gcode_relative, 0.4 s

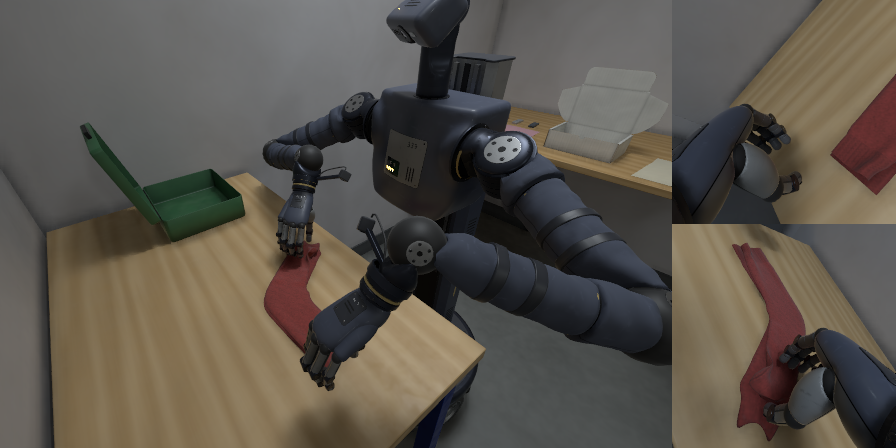R 374 -76 35, 4 3 -100, 77 63 5, 56, tips 15 11 124, 21 82 125, 4 82 126, -13 83 122, -28 85 109. L 506 276 98, 0 -1 -100, -98 19 0, 38, tips 15 -20 124, 21 -73 125, 4 -73 125, -12 -73 122, -27 -75 110. Base. Camera 662 525 540, -45 -70 -56, -83 56 -2

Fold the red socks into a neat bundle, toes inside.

T1 G91 G1 X0.3 Y-0.2 Z-18.8 A0.0 B0.0 C0.0 S55.9
T2 G91 G1 X0.0 Y0.0 Z0.0 A0.0 B0.0 C0.0 S38.4
